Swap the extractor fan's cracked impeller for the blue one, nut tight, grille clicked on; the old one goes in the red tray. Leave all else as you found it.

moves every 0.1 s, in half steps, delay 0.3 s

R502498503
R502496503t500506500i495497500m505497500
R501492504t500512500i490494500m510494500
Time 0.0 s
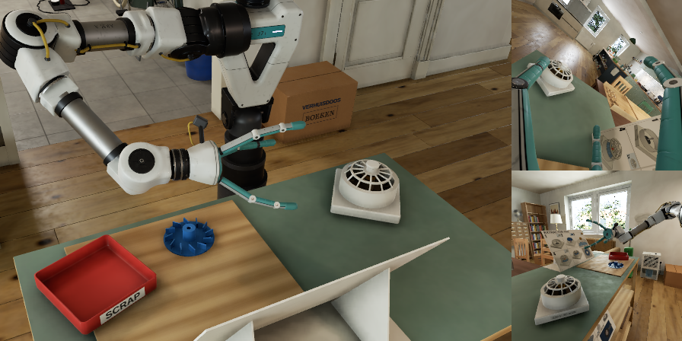C535 R528649475596507528529478407175t500404700i583548700m417548700e396608511

R500490503t500512500i490494500m510494500
Rt500511500i491495500m509495500
Rt500511500i490495500m510495500
R502498503t500511500i491495500m509495500
Rt500511500i491495500m509495500
Rt500511500i491494500m509494500
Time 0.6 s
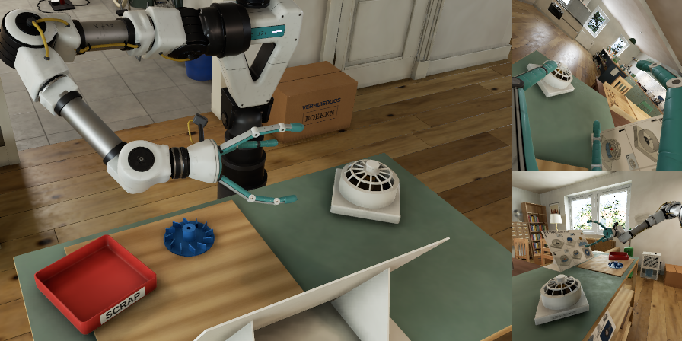C535 R528648475596507528529478407148t500420700i570540700m430540700e395607511

Rt500511500i491494500m509494500
Rt500511500i490494500m510494500
R502496506t500511500i490495500m510495500
Rt500511500i490495500m510495500
Rt500512500i490494500m510494500
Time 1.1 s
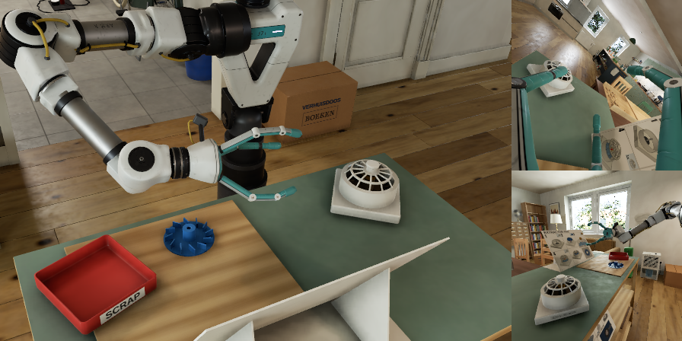C535 R528648475596507528529478407112t500439700i554531700m446531700e395607511

R502496503t500512500i490494500m510494500
Rt500512500i490494500m510494500
Rt500512500i489494500m511494500
Rt500505500i489494500m511494500
Rt500506500i495497500m505497500
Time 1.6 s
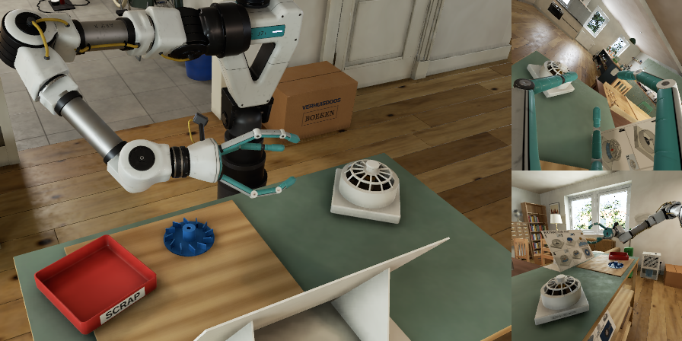C535 R528648475596507528529478407074t500459700i538522700m462522700e395607511

Ri496497500m504497500
Rt500509498i491495498m509495498
R500496503t500501500i498499500m502499500
R496496501497500500500t500499500
R492494499496502498500
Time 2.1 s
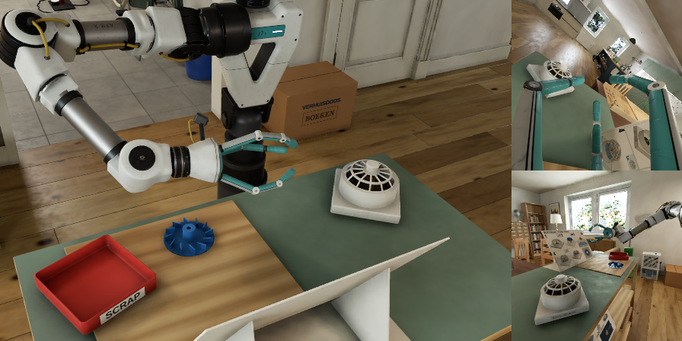C535 R528647475596507528529478407048t500470700i527515700m473515700e395607511

R486492498494502499500
R483490497493502497500
R479488495490502497500
R477488494490504497500e485512518
R473486492489504495500e480508524
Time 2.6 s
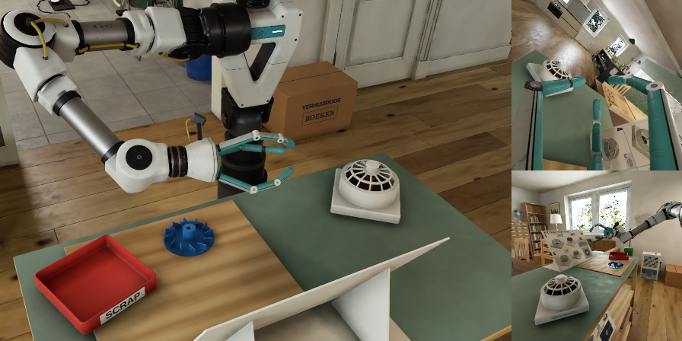C535 R526647475596507527528476407046t500471699i525515700m475515700e394609513

R468486493488504494500e478514525
R467486494485504493500e480524524
R465484492485504493500e478526528
R465484495485504493500e478530528
R465488495484504491500e479538529
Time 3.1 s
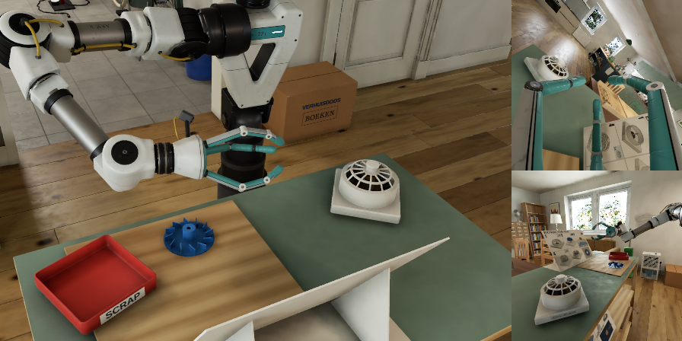C535 R520644472597505524524467409046t500471699i525515700m475515700e389612518

R466488497483504490500e480544531
R467490501482502488500e481548525
R472490502482502488500e483552521
R476494504482500488500e489554520
R482494505481500487500e494558519
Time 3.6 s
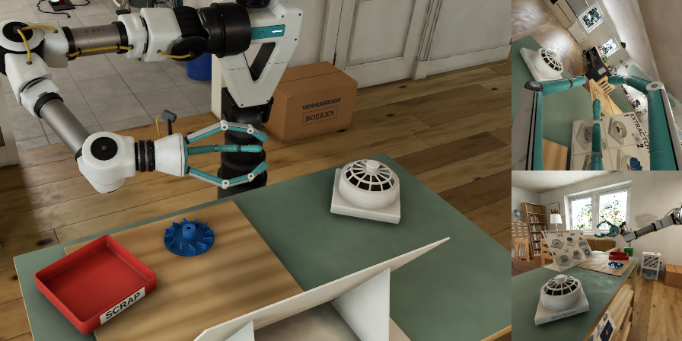C535 R512642470598501520519455413046t500471699i525515700m475515700e384621525

R487498509481498487500e499564513
R497500510480496485500e503570508
R508500514478494486500e512576499
R518502519478492486500
R528502519478490486500
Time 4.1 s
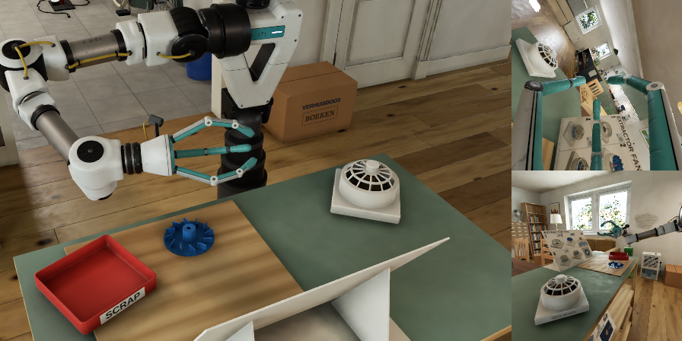C535 R507641470598495520513441420046t500471699i525515700m475515700e383634528

R538500522477488484500
R550498526474486484500e545578466
R561496528474484484500e552570459
R571494531474480487500e559562449
R580492537472478488500e569556442
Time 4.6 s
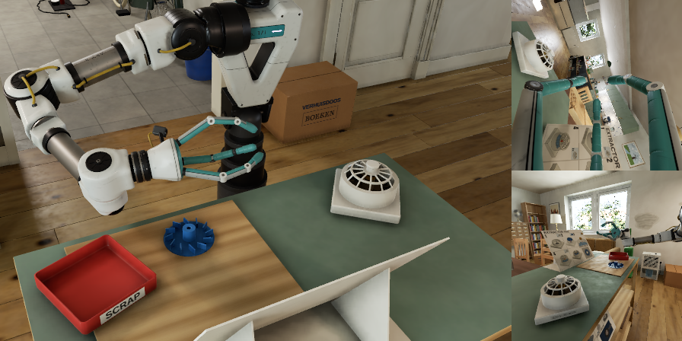C535 R512641475595487529511427432046t500471699i525515700m475515700e389652525

R586488542470476489500e576546437
R593484550469474490500e582534433
R598482556467472491500e589524428
R601482561464470494500e594512425
R603482567462470495500e598498424
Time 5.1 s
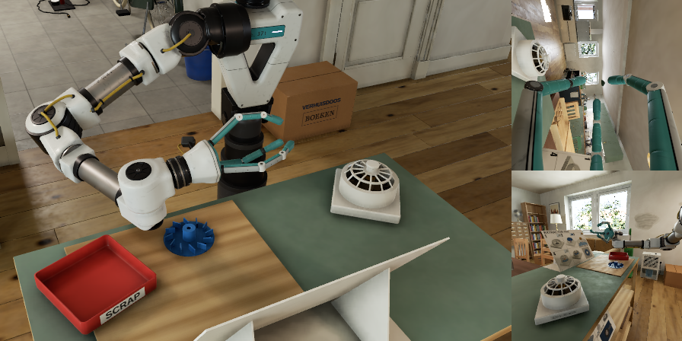C535 R528639483587485547511413451046t500471699i525515700m475515700e405664512

R602482573461470496500e598482424
R600482577457468498500e602470426
R595486580456468499500e603458428
R592488582454468500500e604446432
R584494582453468503500e601434439
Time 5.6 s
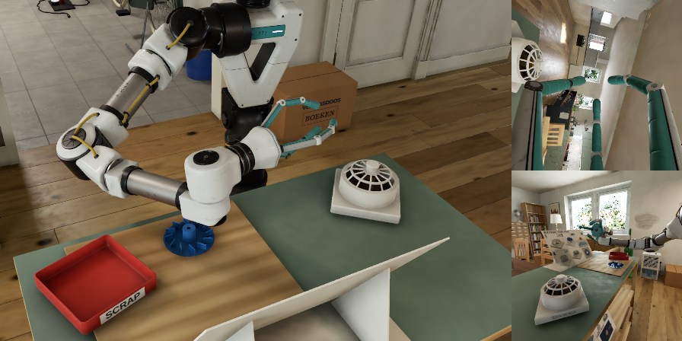C535 R550637499573497569514403481046t500471699i525515700m475515700e427664494

R579496579450470506500e601424446
R571502577449470507500e599414453
R565508572447472508500e596408462
R559514566448472509500e591402470
R552518557448474509500e587400478
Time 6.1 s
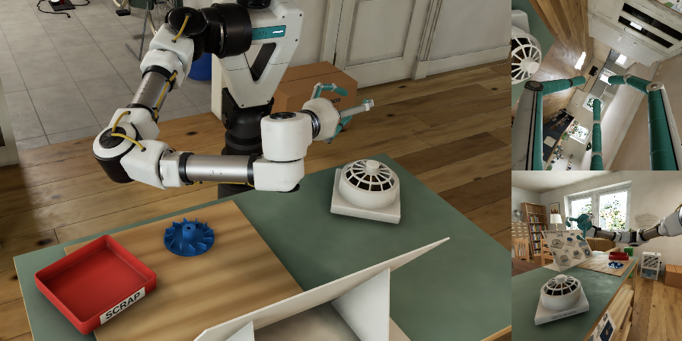C535 R568637517553525581516403520046t500471699i525515700m475515700e451649481

R544522550446476511500e583398486
R537524540448478512500e574396494
R533524530448478512500e570396502
R529524521449480511500e567400509
R525524512450482513500e562404515
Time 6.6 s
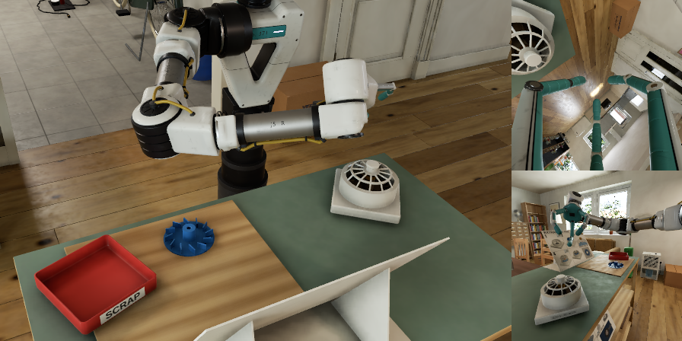C535 R578644529533559573513420559046t500471699i525515700m475515700e472627476

R519522503452484512500e555408520
R515518497455486512500e549410524
R513516491456488511500e541414527
R510512486456490511500e541418530
R507510483461490510500e533428530
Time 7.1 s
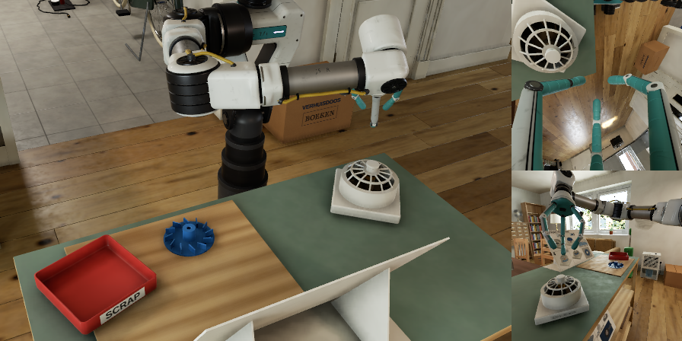C535 R583651531517585549508449586046t500471699i525515700m475515700e486605480

R506506481464492511500e532434531
R505504479467492508500e529442531
R505500479470494509500e524452527
R503498481473494507500e520458525
R503498483477496506500e515466521
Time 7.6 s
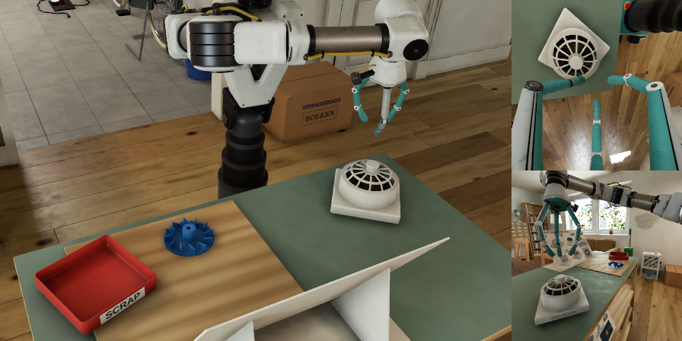C535 R584655525507597522504477597046t500471699i525515700m475515700e494589487

R501496484482498505500e514470520
R502496489483498504500
R501496492488498504500
R502498496
hold
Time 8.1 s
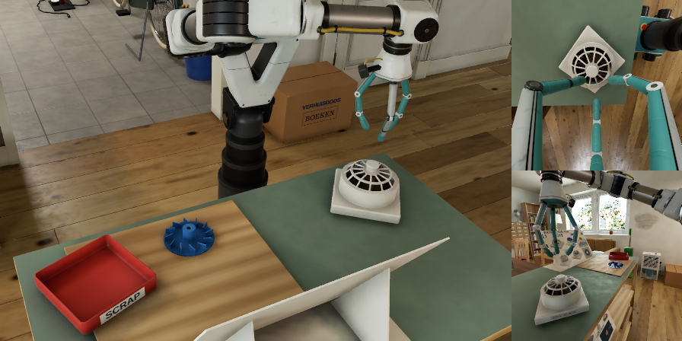C535 R584655519501600505501495600046t500471699i525515700m475515700e498580492

hold
hold
R501516504497500500500
R501538504
R501560504
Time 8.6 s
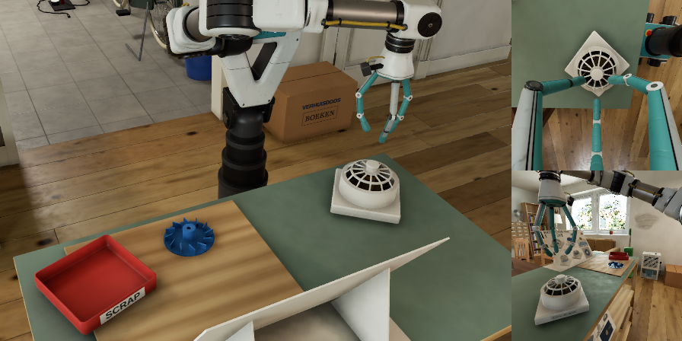C535 R584655517500600501501499600046t500471699i525515700m475515700e498579493

R502570503
R502574503
R502570503
R501558504
R500546503t500503500i497498500m503498500
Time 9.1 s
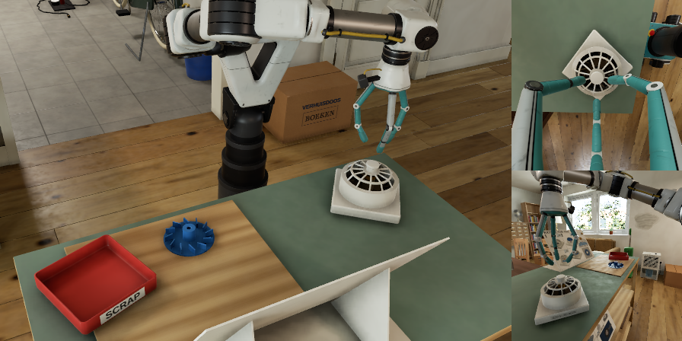C535 R584666518500600500501500600046t500471699i525515700m475515700e500585491

R502538503t500505500i495497500m505497500
R501532502
R501520504t500505500i495497500m505497500
R500508503t500505500i495497500m505497500
Rt500505500i495497500m505497500
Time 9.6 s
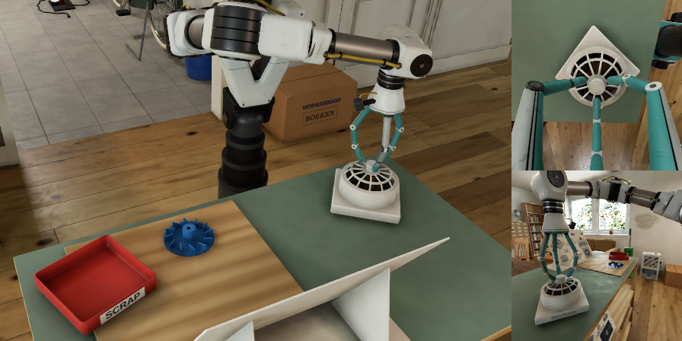C535 R584678518500600500501500600038t500475699i522513700m478513700e502590489

Rt500505500i495497500m505497500
R501500502t500505500i495497499m501499499
Rt500501500i498499499m502499499
Rt500510496i486492494m515491494
Rt500520492i474484488m528484488
R501494502t500527489i465479483m536479483
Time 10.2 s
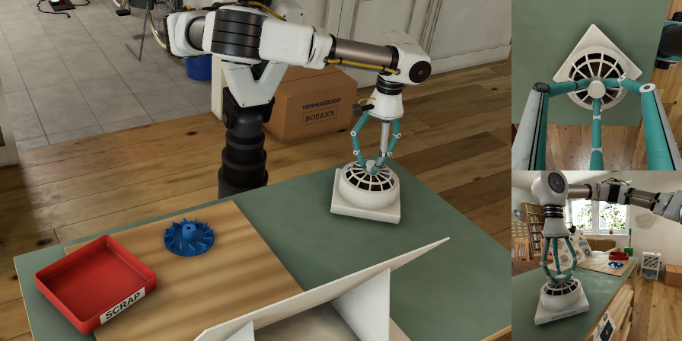C535 R584680518500600500501500600026t500481700i516510700m483510700e502590489

R501488502
R502484503
R502480503
R501488504m534479483
hold
hold
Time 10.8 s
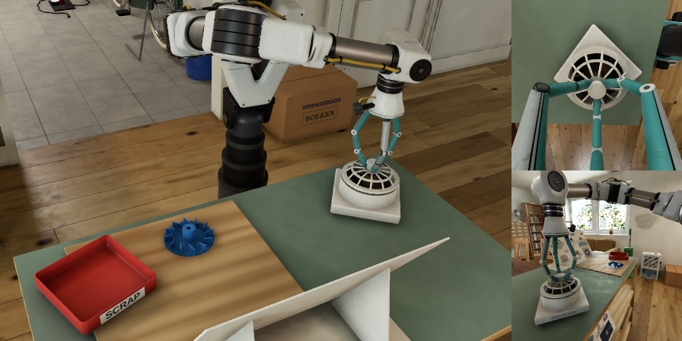C535 R584678518500600500501500600022t500483698i515509699m485509699e501590489

hold
R498474501
R492452499
R460444489e451470496
R425456479
R395476468
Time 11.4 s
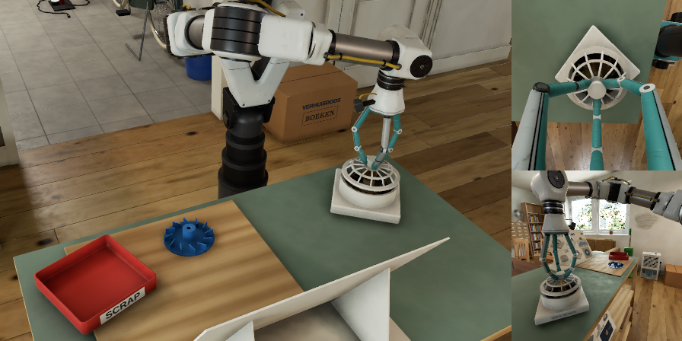C535 R584674518500600500501500600022t500483698i515509699m485509699e500588489

R382490463
R379500463
R379502463
R379504463
R382510463e372518499
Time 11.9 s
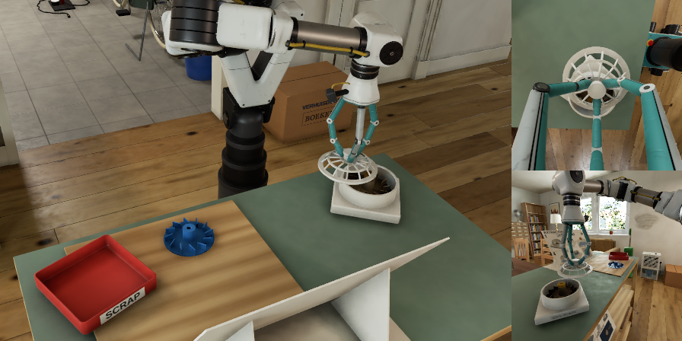C535 R562669510501600500501500600022t500483698i515509699m485509699e477585485

R394530467
R413552473
R443578484
R470590492
R490586500
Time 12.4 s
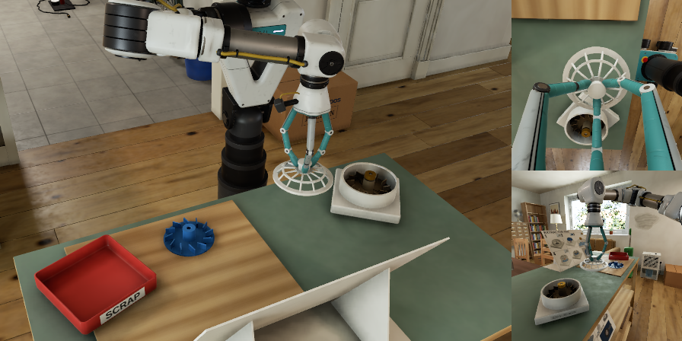C535 R537674502501600500501500600022t500483698i515509699m485509699e451590484

R498574501
R501554502e504524492
R500540503t500519493i474485489m526484489e504518495
R502522503t500507498i491495497m509494497e503508498
Rt500499500i501500500m499500500
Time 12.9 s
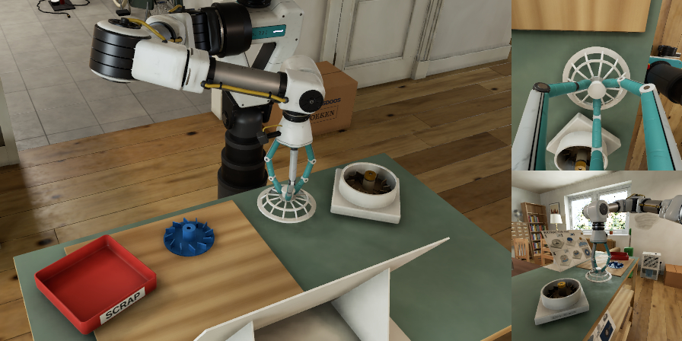C535 R533692501500600500501500600022t500483698i515509699m485509699e449599482

R501500502t500499500i501501500m499501500
Rt500499500i501501500m498501500
Rt500499500i502501500m498501500
Rt500495500i506503500m494503500
Rt500490500i510505500m490505500
Rt500492501i511506501m489506501
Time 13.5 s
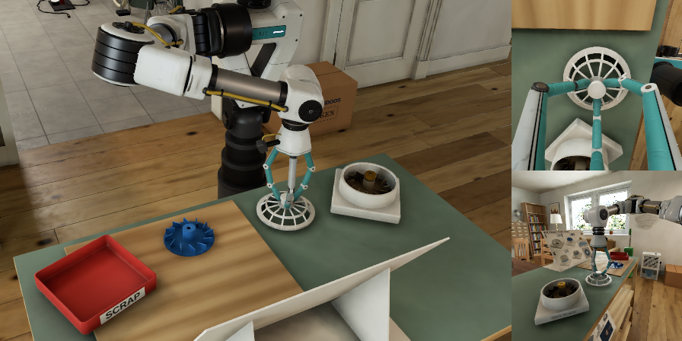C535 R533695501500600500501500600027t500480699i517510699m483510699e450599481

Ri505503501m491504501
Ri500500501m499501500
Ri498499500m502499500
Rm503498500
hold
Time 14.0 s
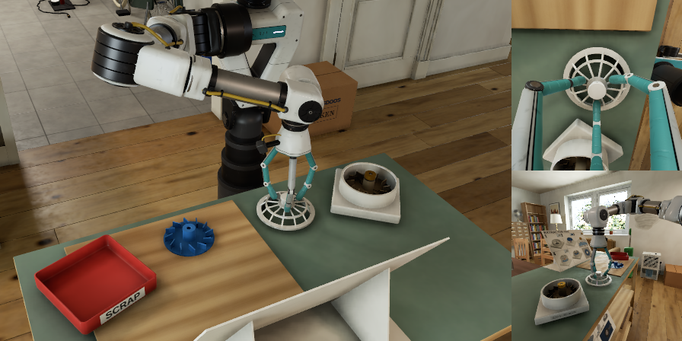C535 R533695501500600500501500600050t500471700i527516700m471516700e450599481

Rm501499500
hold
R500494503
R500476503
R502452503t500502500i498499500m503499500
R512426506500502500500t500506498i493496498m507496498
R527412511500506500500t500502500i498499500m502499500
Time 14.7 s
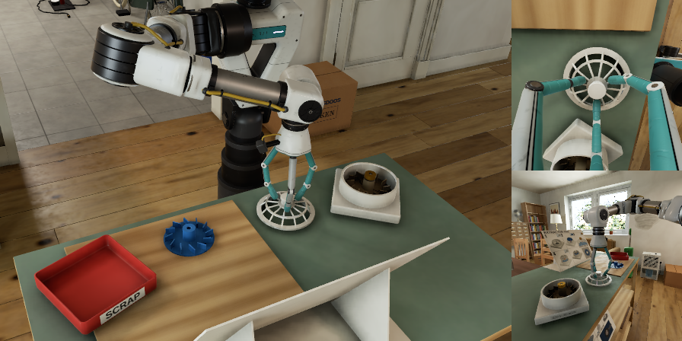C535 R533694501500600500501500600046t500471700i526515700m474515700e449599481

R551426521500518500500
R573450527500530500500t500498501
R592474534501538502500e595470500
R603486535500542500500e607474503
R607492538500542500500e611476508
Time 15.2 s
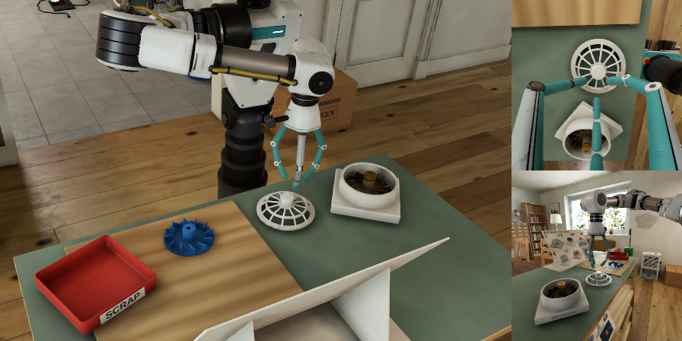C535 R540679503500600500510500600040t500473700i523513699m477513699e455591483

R607496538499542498500
R607494538499542498500
R607494538499542498500
R604494537502542499500
R596496536500538497500
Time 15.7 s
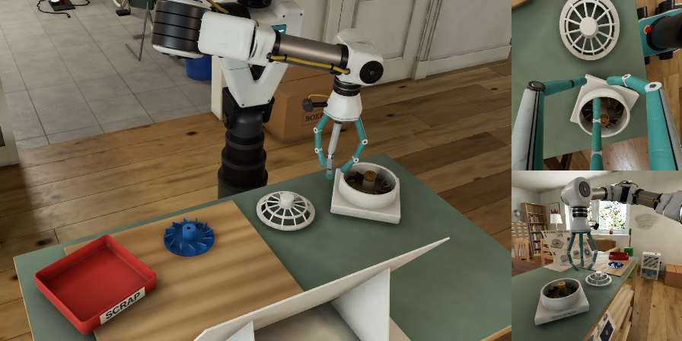C535 R563677511499600499541501591041t500473700i523513699m477513699e481586485

R576496528499530498500
R554496521499522498500
R531496513
hold
hold
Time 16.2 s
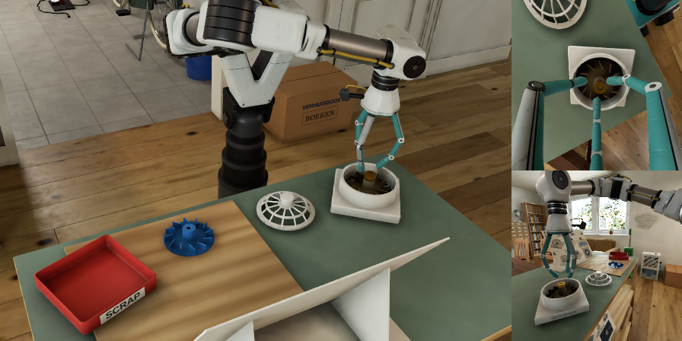C535 R583676517499600500564501577041t500473700i523513699m477513699e500585491

hold
R500506503500506500500
R501514502500512500500
R501524502500520500500
R500530503500524500500
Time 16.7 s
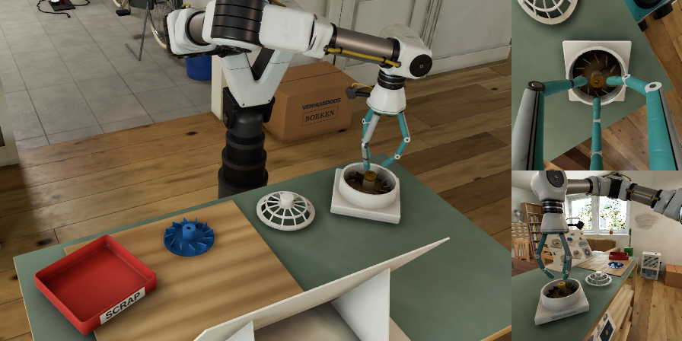C535 R584677518500600500566500575041t500473700i523513699m477513699e501585491

R500534503500526500500
R500534503499524498500t500503500i498499500m502499500
R501528502499520498500t500505500i496497500m504498500
R501522502500516500500t500505500
Rt500505500i496497500m504497500
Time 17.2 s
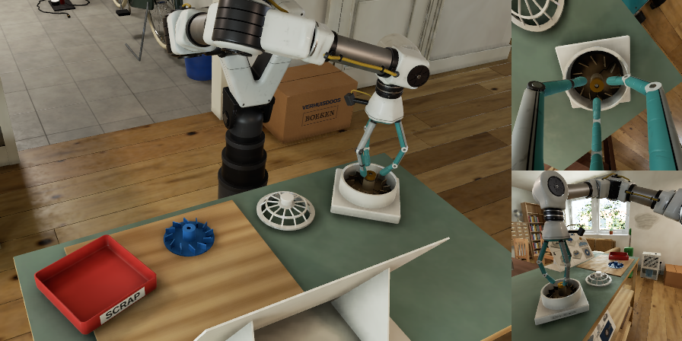C535 R584683518500600500578500563040t500474700i523513699m477513699e503587491

Rt500505500i496498500m504497500
Rt500505500i496498500m504498500
Rt500505500i496498500m504498500
Rt500502499i498499499m502499499
Rt500509497i489494496m511494496
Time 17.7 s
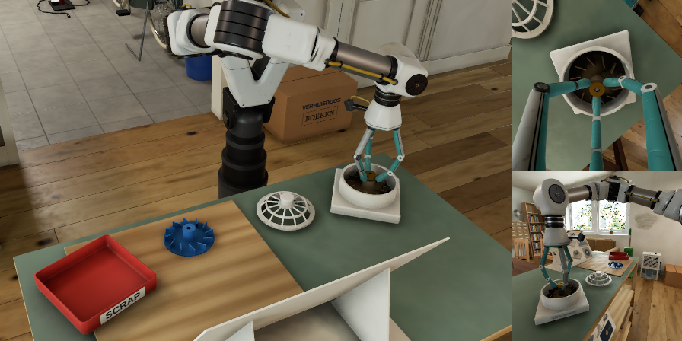C535 R584686518500600500582500557025t500482700i517510700m483509700e503588491

Rt500516494i480489492m519489492
R502498503500494500500t500520493i475486490m524486490
R502498503500456500500t500519493i476486490
R502498503500414500500
R502498503498382501500
R502498503498372501500i478485490m524488490
R501498504498370501500e498526490
R501498504500370500500
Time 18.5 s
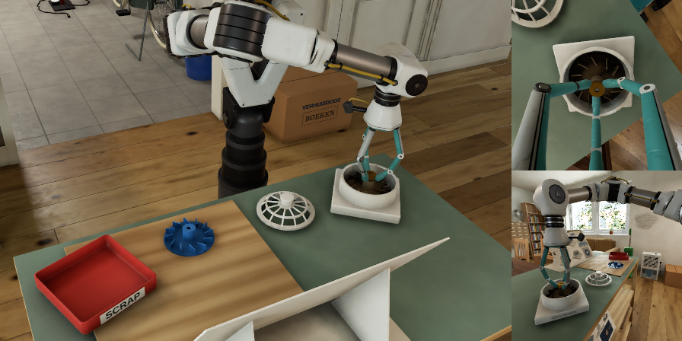C535 R584686518500600500560500580021t500484699i515510699m484508699e503591489

R500498503500368500500
R501498504500368500500
R500498503498370501500
R500498503498370501500
R500498503498370501500e498520494
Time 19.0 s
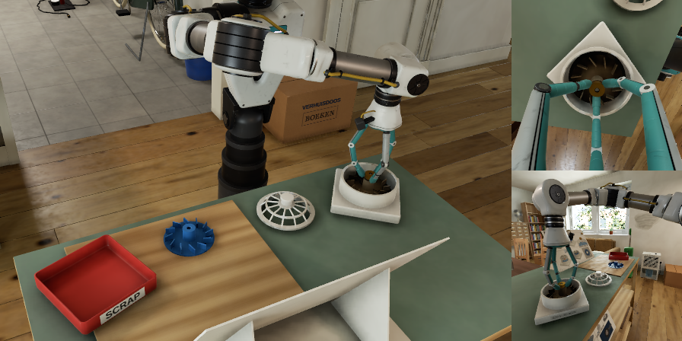C535 R584686518500600500465500594021t500484699i515509699m485508699e502597487

R500498503498370501500
R500498503498370501500
R500498503500368500500
R500498503500368500500
R498498501500370500500
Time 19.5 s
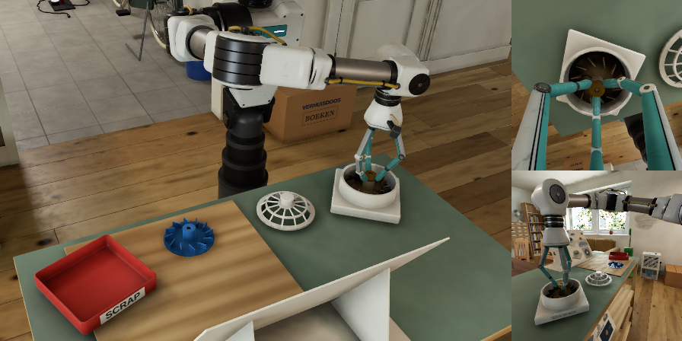C535 R584686518500600500402500521021t500484699i515509699m485508699e502602486

R500498503498370501500
R498498501498370501500
R500498500498368501500e500512497
R500498500498370501500
R500498500498370501500
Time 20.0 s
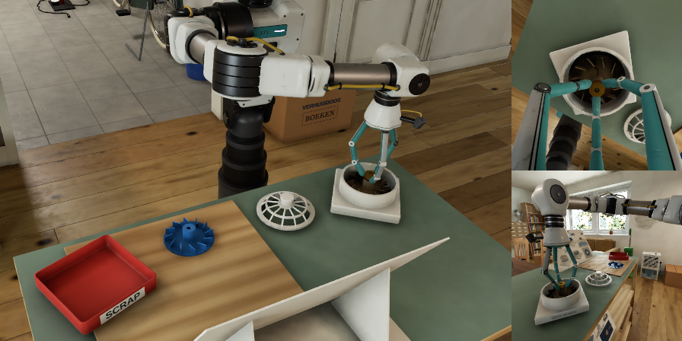C535 R584686518500600500430500428021t500484699i515509699m485508699e502607484

R501498502498370501500
R500498500500368500500i478485490m524489490
R501498502500368500500
R501498502498370501500
R501498502498370501500
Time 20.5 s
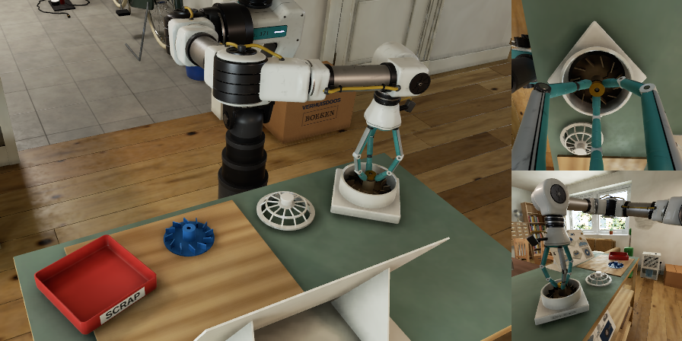C535 R584686518500600500523500403021t500484699i515509699m485508699e502610484

R501498502498370501500e503508500
R501498502498376501500
R501498502498414501500
R502498503500456500500
Ri476486490m523486491
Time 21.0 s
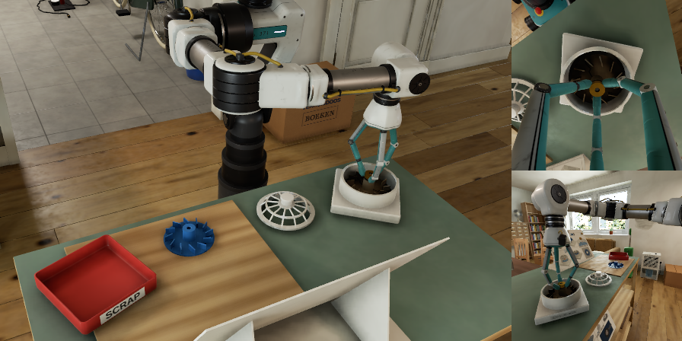C535 R584686518500600500594500467021t500484699i516508699m486509699e502612483

hold
hold
Rt500514495i482489493m518490493
R501498502498502501500t500505499i494496498m506497498
Rt500499500i501500500m500501500
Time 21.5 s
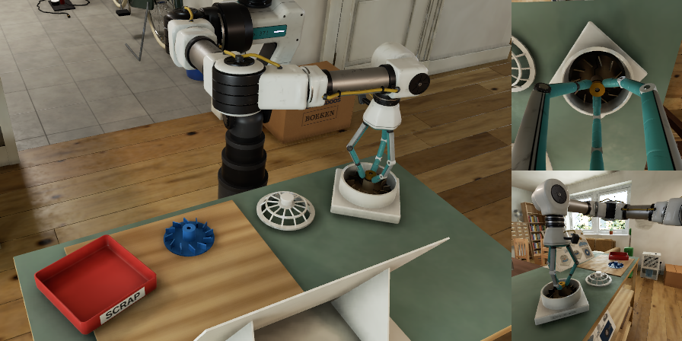C535 R584686518501600500600499495022t500484699i516508699m485509699e502613483

R502498503500506500500t500499500i501501500m499501500
R502498503500512500500t500499500i501501500m498501500
R501498502500526500500t500498500i501501500m498501500
R501498502500562500500t500495500i504503500m496502500
R500498503500598500500t500494500m496502500
R500498503500624500500
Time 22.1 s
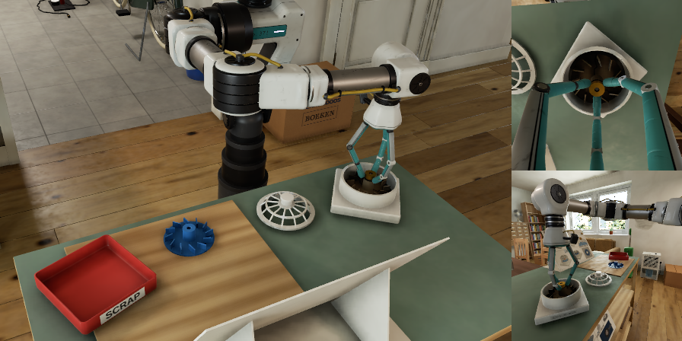C535 R584686518500600500599500487027t500481699i518510699m483510699e502613483

R501498504500632500500m498501500e498486501
R502500503502634499500
R502500503500634497500
R501498502499634498500
R500498503500634500500
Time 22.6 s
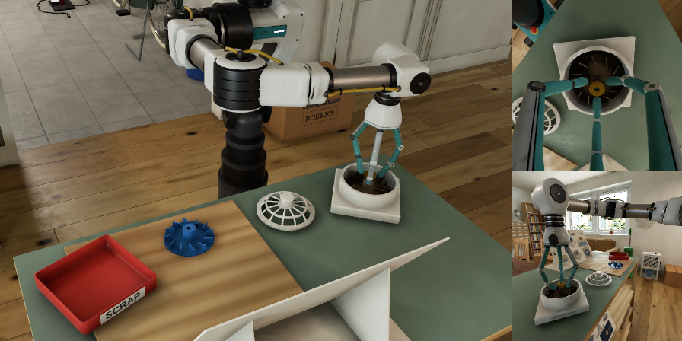C535 R584686518500600500554500416038t500475699i522512699m478513699e503610484

R500498503500634500500e500484503
R501498502502634499500
R501498502499634498500
R501498502500634500500
R501498504500634500500e501480504
